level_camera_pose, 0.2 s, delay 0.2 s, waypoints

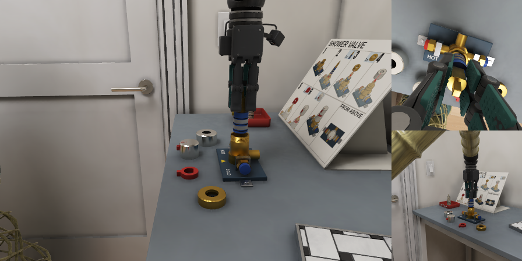R 95 129 552, 0 100 0, 3 0 -100, 20. Base. Camera 278, 0 33 94, 100 1 0
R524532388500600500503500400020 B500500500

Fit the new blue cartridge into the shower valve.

R524534388500600500502500400010
